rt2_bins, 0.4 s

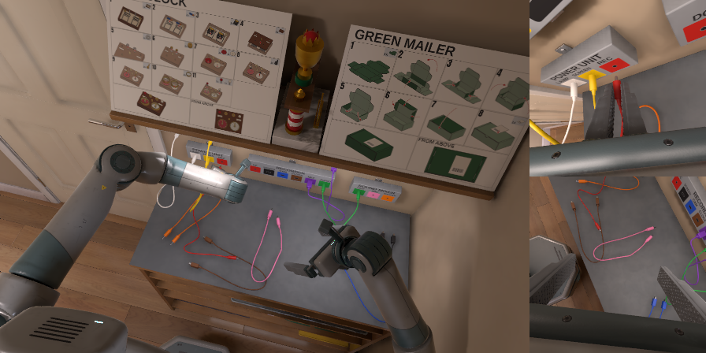R 461 -324 341, 27 43 -86, 85 -53 0, 128. L 763 17 135, 61 39 -69, -1 -87 -50, 11. Base. Camera 81 -250 1285, 52 8 -85, 21 -98 4

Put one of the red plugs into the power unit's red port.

0 128 128 128 128 128 128 0 140 128 128 128 128 128 255 128 128 128
